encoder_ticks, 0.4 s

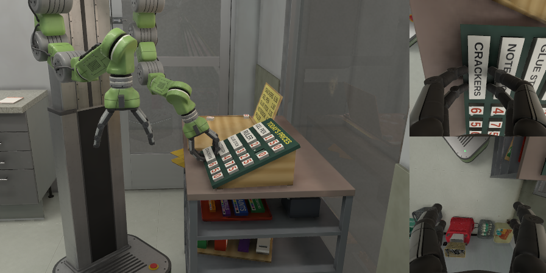R joints 4 -16 76 52 120 148 63, 494 -229 210, 0 0 -100, 61 80 0, 126, tips 18 -74 147, 18 74 147, -18 74 147, -18 -74 147. L joints -20 -30 48 74 125 101 42, 439 174 42, 27 33 -90, 56 71 43, 34, tips 18 25 146, 18 -25 146, -18 -25 146, -18 25 146. Torso joints 845. Base. Camera 1356 -819 565, -65 69 -32, 73 69 1
2098,1868,2916,2642,3410,3733,2761,126,18,-74,147,18,74,147,-18,74,147,-18,-74,147,1818,1709,2591,2888,3469,3193,2523,34,18,25,146,18,-25,146,-18,-25,146,-18,25,146,845,0,0,2048

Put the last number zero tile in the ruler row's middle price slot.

2098,1868,2916,2642,3410,3733,2761,126,18,-74,147,18,74,147,-18,74,147,-18,-74,147,1807,1696,2604,2900,3458,3215,2518,38,18,26,146,18,-27,146,-18,-27,146,-18,27,146,845,0,0,2048
